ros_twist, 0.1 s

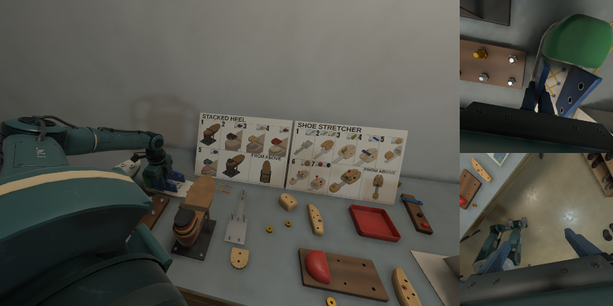R 268 -399 400, 0 0 -100, 0 -100 0, 110. L 308 629 58, 0 0 -100, 89 46 0, 8. Base. Head 43 34. Camera 94 60 587, 60 56 -56, 68 -73 0

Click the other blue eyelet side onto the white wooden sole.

right_twist: {linear: {x: 0.000, y: 0.000, z: 0.000}, angular: {x: 0.00, y: 0.00, z: 0.00}}
right_gripper: {position: 0.110}
left_twist: {linear: {x: 0.000, y: 0.000, z: -0.038}, angular: {x: 0.00, y: 0.00, z: 0.00}}
left_gripper: {position: 0.000}
cmd_vel: {linear: {x: 0.000, y: 0.000}, angular: {z: 0.00}}
head: {pan: 0.00, tilt: 0.00}
